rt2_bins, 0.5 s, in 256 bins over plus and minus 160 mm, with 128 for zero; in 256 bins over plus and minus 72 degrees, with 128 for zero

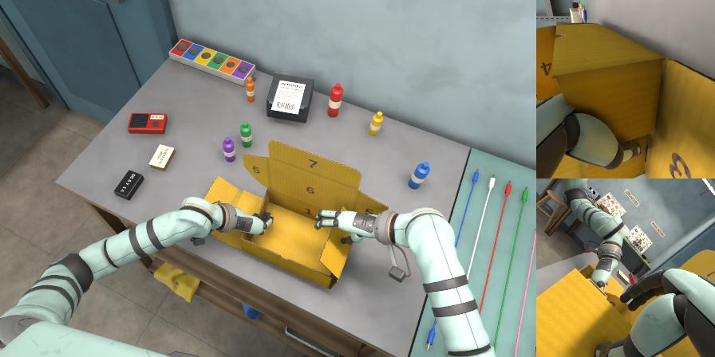R 515 -68 135, -1 37 -93, -2 93 37, 53, tips 13 8 105, 18 74 106, 3 73 105. L 527 110 21, 70 2 -71, -2 100 0, 0, tips 12 -35 104, 15 -45 104, 2 -44 105. Base. Camera 167 -96 903, 46 24 -86, 44 -90 -1

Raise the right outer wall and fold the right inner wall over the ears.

0 129 23 133 129 128 128 81 127 126 128 128 128 128 128 128 128 128 128 128 128 128 128 255 128 128 128 128 128 128 128 128 128 128 128 128
